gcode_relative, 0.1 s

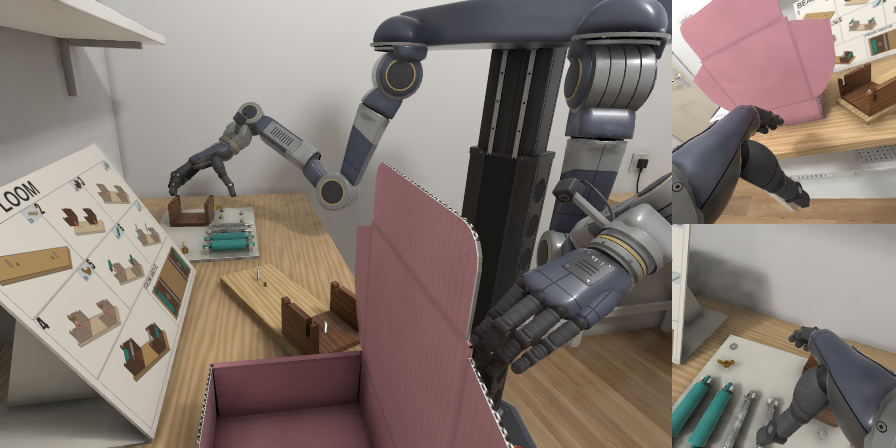R 420 -517 108, 30 33 -90, 82 -56 7, 96, tips 15 -24 116, 21 118 116, 4 118 118, -13 119 114, -28 116 94. L 442 257 107, 18 -31 -93, -95 20 -25, 96, tips 15 12 123, 21 -106 124, 4 -106 125, -13 -107 122, -28 -104 102. Base. Camera 869 391 391, -67 -66 -34, -71 70 3

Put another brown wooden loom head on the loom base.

T1 G91 G1 X-2.9 Y-22.9 Z-1.5 A0.0 B0.1 C-1.0 S96.0
